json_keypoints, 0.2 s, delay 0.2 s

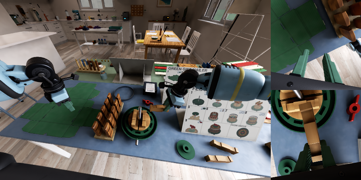R 518 -122 163, -2 25 -97, 100 8 0, 21. L 423 366 220, 1 0 -100, -67 -74 0, 31. Base. Camera 184 10 586, 73 9 -67, 12 -99 0
{"right": {"points": [520.8, -152.2, 279.2, 497.6, -123.4, 163.2, 538.6, -120.0, 163.1]}, "left": {"points": [422.6, 366.7, 340.1, 406.0, 347.4, 220.0, 440.4, 385.1, 220.1]}, "base": [0.0, 0.0, 0.000]}

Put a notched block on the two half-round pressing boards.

{"right": {"points": [529.5, -54.5, 266.6, 515.7, -24.1, 150.4, 544.9, -24.3, 150.5]}, "left": {"points": [422.4, 366.8, 340.3, 405.9, 347.4, 220.3, 440.3, 385.1, 220.3]}}
